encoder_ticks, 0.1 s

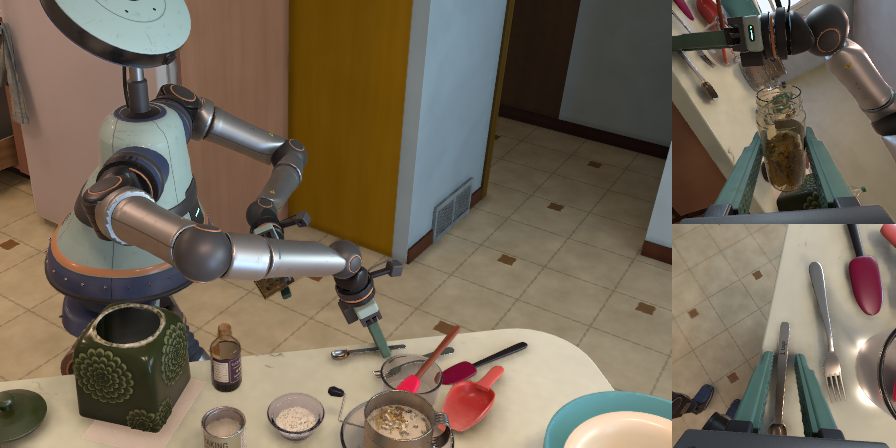R joints 107 49 -124 97 -92 48 28, 541 -245 15, 36 14 -92, 35 -94 0, 26. L joints 63 16 -93 115 -14 -27 -34, 343 -209 121, 29 -95 -9, -32 -18 93, 44. Torso joints 366. Camera 483 -1457 982, -3 86 -50, 100 5 4
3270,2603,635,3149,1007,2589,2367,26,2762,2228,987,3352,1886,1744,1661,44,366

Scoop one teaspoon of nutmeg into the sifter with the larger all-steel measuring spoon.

3261,2539,655,3057,1110,2684,2295,26,2762,2228,987,3352,1885,1745,1660,34,366
